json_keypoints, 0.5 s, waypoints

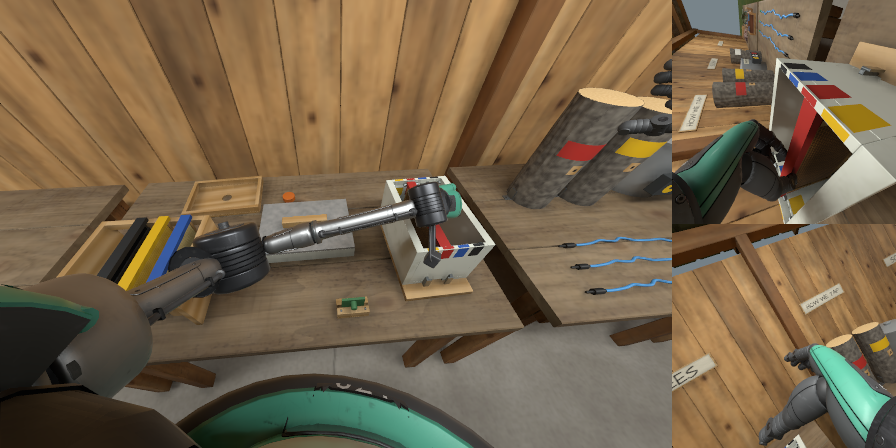R 446 -319 483, 65 74 -20, 75 -57 34, 96, tips 15 -12 123, 21 106 124, 4 106 125, -13 107 122, -28 104 102. L 537 -149 173, 67 23 -70, -30 95 2, 15, tips 15 -26 124, 15 -68 126, 7 -43 74, -10 -41 65, -22 -39 59. Base. Head 10 47. Camera 86 13 586, 65 12 -75, 17 -99 0
{"right": {"points": [368.4, -407.7, 507.0, 402.7, -286.4, 463.6, 489.5, -352.4, 503.1], "thumb": [14.9, -12.0, 123.1], "index": [21.1, 105.6, 124.2], "middle": [3.9, 106.3, 125.3], "ring": [-12.5, 106.7, 121.6], "little": [-28.1, 104.4, 102.2]}, "left": {"points": [456.5, -176.0, 257.6, 532.3, -132.2, 173.7, 542.7, -165.6, 172.9], "thumb": [14.9, -25.6, 124.4], "index": [15.2, -68.1, 125.5], "middle": [6.6, -43.2, 73.7], "ring": [-10.0, -40.7, 64.8], "little": [-21.7, -39.3, 58.6]}, "base": [0.0, 0.0, 0.000], "head": [0.173, 0.825]}

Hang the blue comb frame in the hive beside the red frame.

{"right": {"points": [368.2, -407.6, 507.1, 402.5, -286.3, 463.8, 489.4, -352.2, 503.3]}, "left": {"points": [454.0, -146.6, 347.5, 518.3, -97.3, 256.6, 533.2, -135.4, 255.7], "thumb": [14.9, -22.1, 124.4], "index": [15.2, -72.1, 125.5], "middle": [6.5, -43.8, 73.3], "ring": [-10.0, -40.7, 65.9], "little": [-21.4, -39.3, 58.7]}, "base": [0.1, -0.1, 0.000]}
